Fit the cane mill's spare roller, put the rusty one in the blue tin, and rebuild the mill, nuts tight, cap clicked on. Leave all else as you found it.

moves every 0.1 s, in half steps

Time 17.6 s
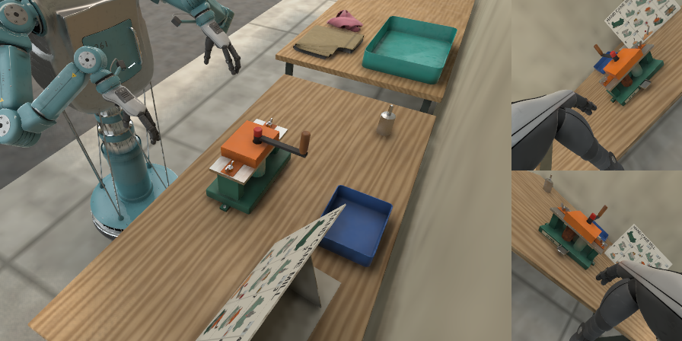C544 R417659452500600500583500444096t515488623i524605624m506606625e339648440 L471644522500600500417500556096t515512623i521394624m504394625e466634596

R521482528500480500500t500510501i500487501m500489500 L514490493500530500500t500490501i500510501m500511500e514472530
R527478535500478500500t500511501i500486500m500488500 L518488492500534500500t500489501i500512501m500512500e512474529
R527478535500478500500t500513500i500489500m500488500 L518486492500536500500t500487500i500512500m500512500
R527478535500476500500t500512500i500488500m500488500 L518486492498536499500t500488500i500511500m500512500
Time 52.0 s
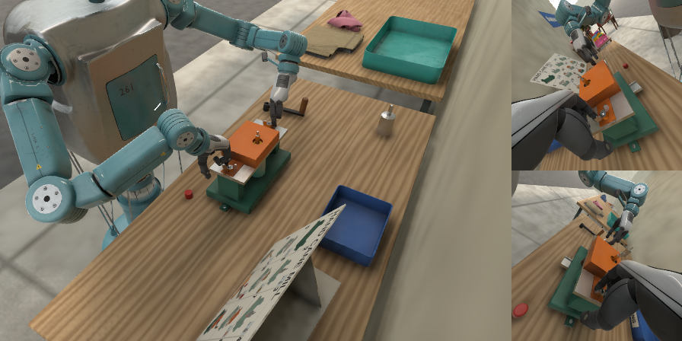C544 R473666419500600500570500571027t515519625i516579625m506543574e399640369 L517666480500600499525501597027t515481624i515421626m506457574e490635561

R507500462i501493500 L491500537i500505500
R527500466i500493500 L471500529i500506499
R540500482 L460500512i501507499
R546498500i499498500 L458500496
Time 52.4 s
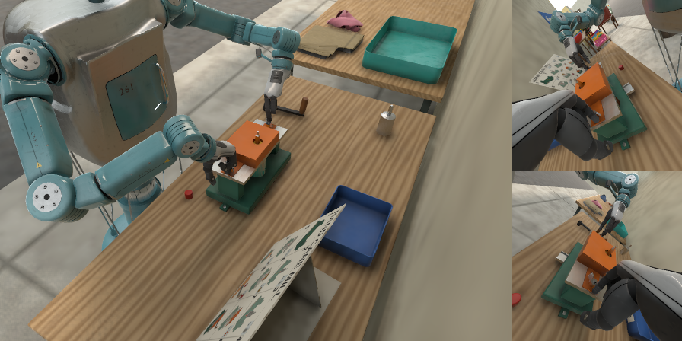C544 R479665414499600500570500572023t515519625i517570625m506543574e400639368 L512665485501600499524501597024t515481624i514426625m506457574e487633568

R538502518i498501500 L464502476i502505500
R524502536 L477504462
R503502540i498505500 L498504458i501499501
R484502539i499506500 L518502462i500496501
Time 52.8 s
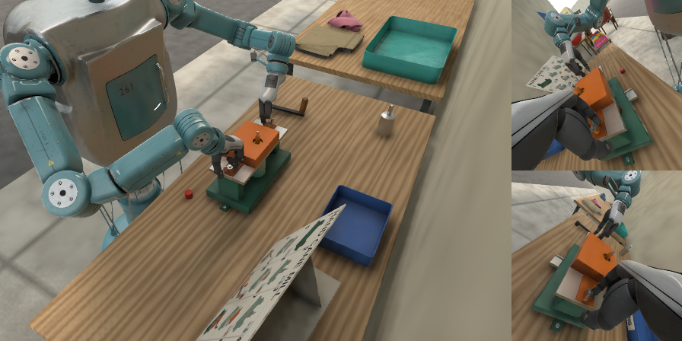C544 R482666419499600500570501571023t515519625i515570625m506543574e406639372 L509665479500600499525501597022t515481624i516432625m506457574e488636564

R469500528i499506500 L534502475i500494501
R462500514i500504500 L542500492i499495500
R461500495i500502500 L540498512i499495500
R467500475 L531498530i498498500
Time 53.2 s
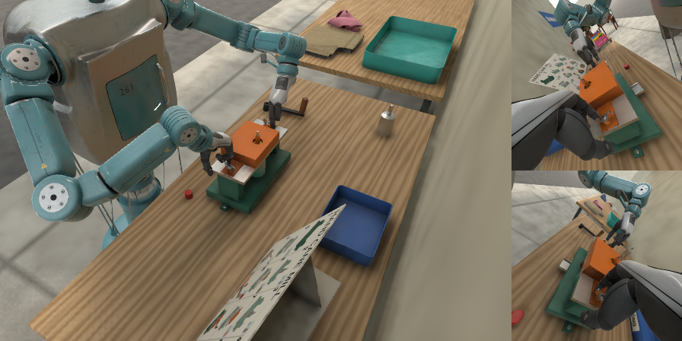C544 R474666422500600500570500571027t515519625i513580625m506543574e401641370 L517666478500600499525501597026t515481624i516423626m506457574e491636559

R485500463i501497501 L512500540
R502500458i502494501 L492500540i499503500
R522502462i501492500 L474500532i500504499e485486541
R537502468i499492499 L463500517i501506499e487488536
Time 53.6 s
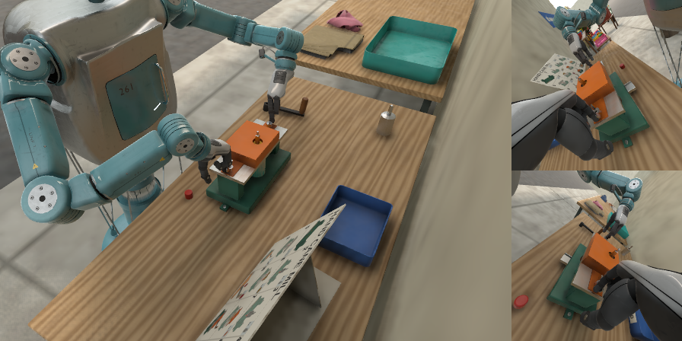C544 R475666415499600500570500572025t515519625i516575626m506543574e398639368 L514665485500600499524501597026t515481624i514422625m506457574e488633566

R543500490i499495499 L458502498i501506499
R544500508 L459502483i502505500
R532500526i499502500 L473504465i502503500
R515500541i499504500 L490506457
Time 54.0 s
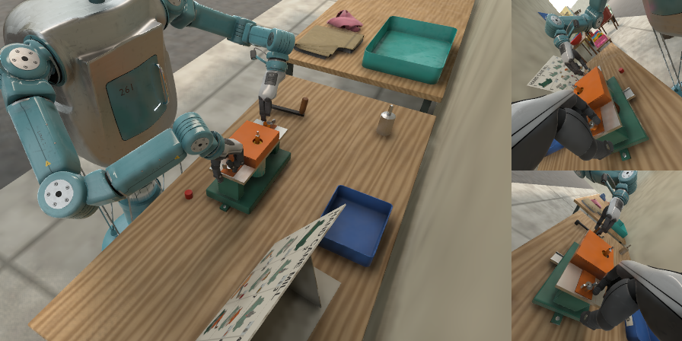C544 R482665417499600500570500571023t515519625i515570625m506543574e405639371 L508665480500600499524501597022t515481624i516430624m506457574e488634567

R496502542i499505500 L512504460i501497501
R476500536i499505501 L530502469i500496501
R463500521i499505501 L540500488i499496501
R458500506 L543498507i498496501
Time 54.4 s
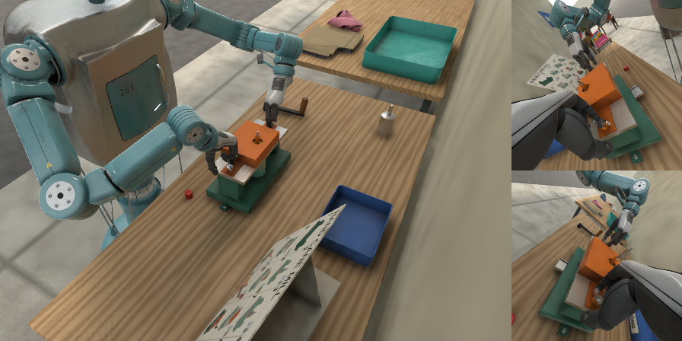C544 R477666423500600500570500571026t515519625i514577626m506543574e404641372 L514666476500600499525501597025t515481624i516425626m506457574e491635559

R466500484i501500500 L533498525i498497500
R474500468 L519500538
R491500459i501496499 L496502542i499502499
R511502459i501494499 L476500536i500504499
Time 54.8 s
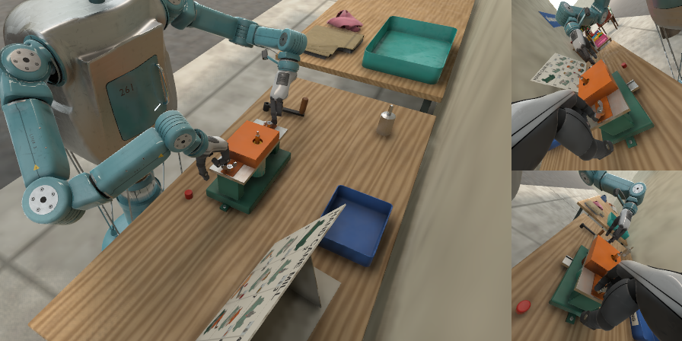C544 R473666417499600500570500572027t515519625i516579626m506543574e398640368 L517666484500600499525501597027t515481624i514421625m506457574e489634564

R529500467i500493499 L464500520i501505500
R542500478i500494500 L459500505i501506500
R545500497i499496500 L460502486
R540502512i498499500 L468504467i502504500
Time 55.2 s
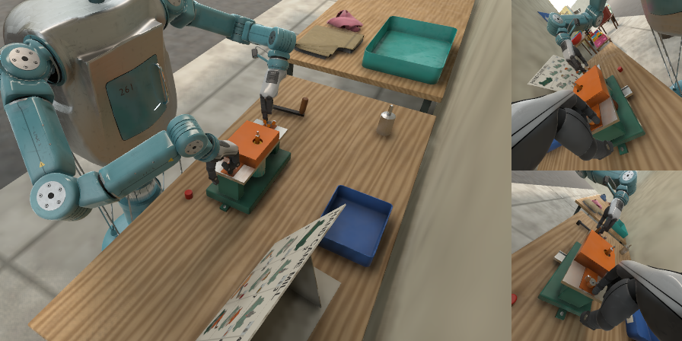C544 R479665414499600500570500572022t515519625i517569625m506543574e402639369 L510665484500600499524501597023t515481624i514428625m506457574e487633569

R526502532i498503500 L489504454i501500500
R506500542i499505501 L510500456
R486498540i499506501 L528498470i500496500
R472500532 L538500486
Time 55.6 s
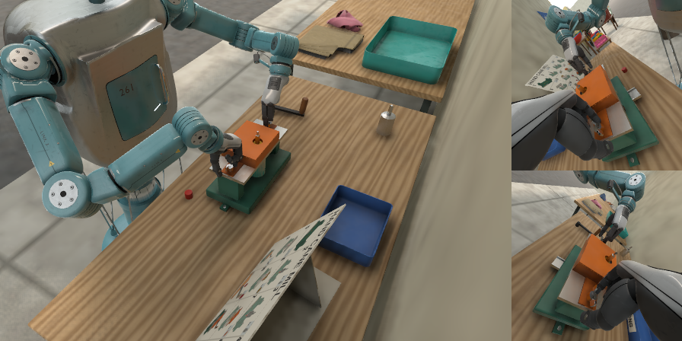C544 R481665421500600500570501571024t515519625i514573625m506543574e406640372 L511666476500600500525501597023t515481624i516429625m506457574e490636561

R462502514i500504500 L542500502i499495500
R460502496 L539500521
R469500476 L521500537
R480500464i501497500 L502500542
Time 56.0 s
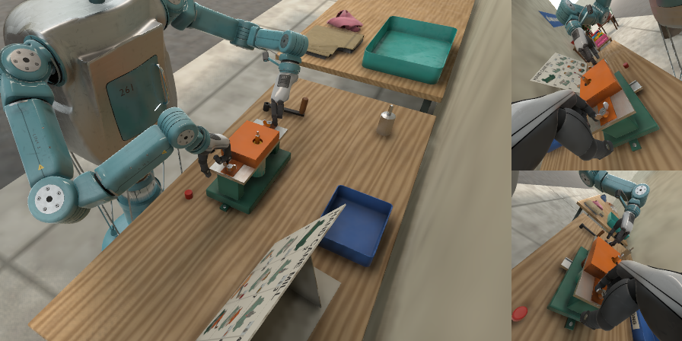C544 R473666420500600500570500571028t515519625i514580626m506543574e400641369 L518666481500600499525501597026t515481624i515422625m506457574e490634561

R500500459i501495499 L482500538i500503500
R519500460i501493499 L468500526i500505500
R536500470i500493499 L458502506i500506500
R545500486 L456502490i501506500
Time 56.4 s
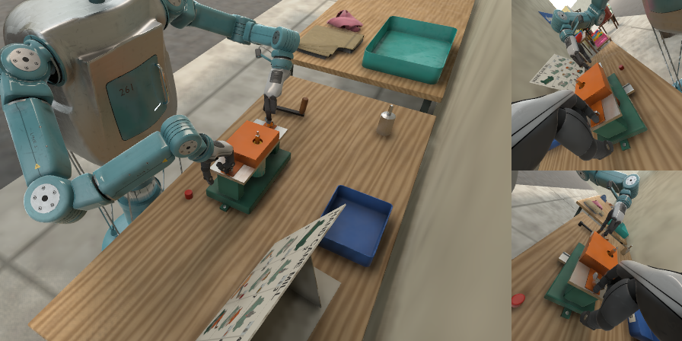C544 R477666414499600500569500572024t515519625i517572625m506543574e399639368 L512665485501600499524501597025t515481624i514425625m506457574e487633568

R543500505 L463502474
R536500524i498502501 L481504457
R519500538i498504501 L506502455i501498501
R499500543i499505501 L521500465
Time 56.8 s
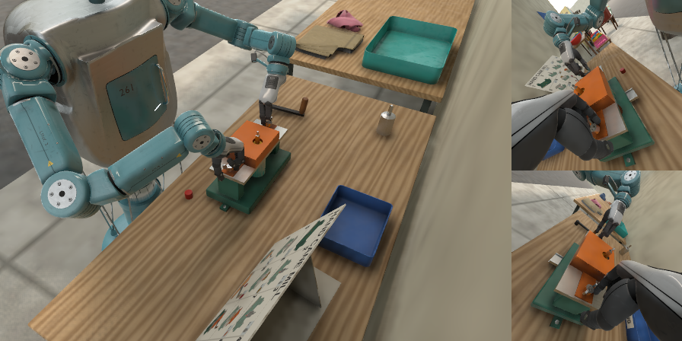C544 R482666419499600500570501571023t515519625i515572625m506543574e406639372 L510666477500600499525501597023t515481624i516428626m506457574e489636563

R482500534 L531498483i500497501
R474500522i500503500 L530500495i500498500
R475500509 L524500504i499499499
R482500501 L518500508
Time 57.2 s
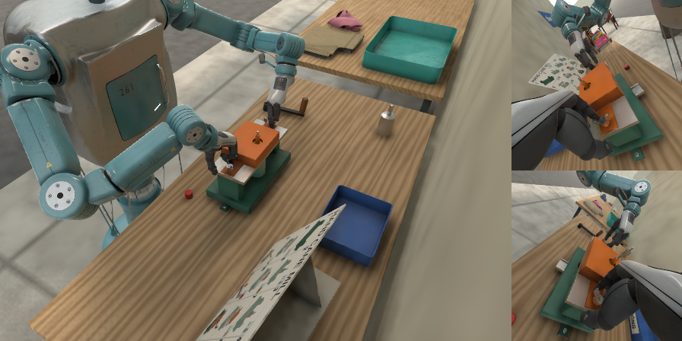C544 R477666423500600500570500571025t515519625i515575625m506543574e404641372 L515666476500600499525501597024t515481624i515426625m506457574e491636559

R490500498i501499500 L510500506
hold
hold
hold
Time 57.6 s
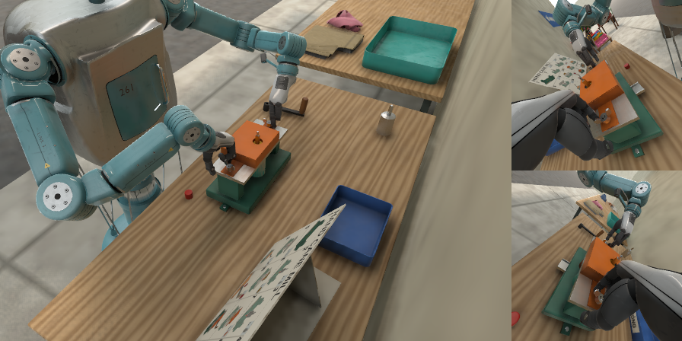C544 R477666423500600500570500571025t515519625i515575625m506543574e403641371 L516666477500600499525501597024t515481624i515426625m506457574e491635559

hold
R511500505t500506500i500495500 L492500492t500495500i500504500
R520500508501498498500 L485500485503500499500
R527500503t500505500i500495500 L478500486t500495500i500504500
